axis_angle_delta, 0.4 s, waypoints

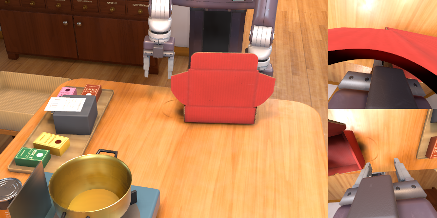R 463 -185 130, 1 -4 -100, 6 -100 4, 66. L 475 129 59, 0 0 -100, 6 -100 0, 8. Base. Camera 1646 -14 789, -82 -11 -56, -13 99 -1

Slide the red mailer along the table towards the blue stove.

right position: 0.1 -2.2 0.5; rotation: 0.99 0.15 0.00 2.5
left position: 1.7 1.4 0.0; rotation: -0.02 -0.99 0.13 0.4; gripper: 0.0
base: 0.0 0.0 0.0
